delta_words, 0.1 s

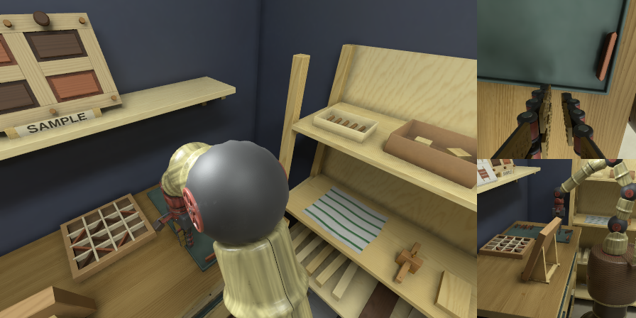R -179 690 456, -1 100 0, 76 0 -65, 13. Base. Camera 771, 0 59 81, 100 0 0

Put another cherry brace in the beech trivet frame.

R right 56 down 1 near 8 cw 8 tipright 1 B500500500
